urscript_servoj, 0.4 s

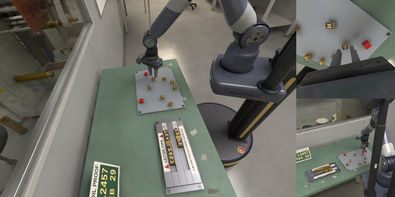R joints -13 48 90 0 41 -57, 502 99 46, 0 0 -100, 94 -35 0, 29. Torso joints 527. Base. Camera 280 733 594, 27 -60 -75, -95 -30 -10
servoj([-0.2196, 0.8352, 1.5791, -0.0019, 0.7234, -0.9956])
rq_move(188)
set_torso([0.527])
set_base([0.000, 0.000, 0.0000])

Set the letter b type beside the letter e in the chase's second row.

servoj([-0.2203, 0.8530, 1.5793, -0.0017, 0.7058, -0.9946])
set_base([0.000, 0.000, 0.0001])
